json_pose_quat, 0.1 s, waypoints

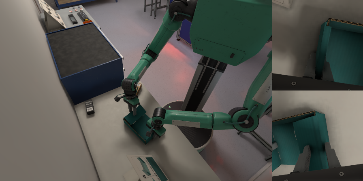R 472 -300 70, 21 24 -95, -22 -93 -29, 32. L 517 -113 17, 13 -3 -99, -23 -97 0, 9. Camera 898 32 927, -53 -37 -76, -56 83 -1
{"right": {"position": [0.472, -0.300, 0.070], "rotation": [0.135, -0.979, 0.126, -0.091], "gripper": 0.032}, "left": {"position": [0.517, -0.113, 0.017], "rotation": [0.006, 0.991, -0.114, 0.067], "gripper": 0.009}}

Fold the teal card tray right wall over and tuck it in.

{"right": {"position": [0.474, -0.295, 0.026], "rotation": [-0.001, -0.991, 0.120, -0.068], "gripper": 0.031}, "left": {"position": [0.517, -0.112, 0.011], "rotation": [0.006, 0.991, -0.115, 0.065], "gripper": 0.000}}
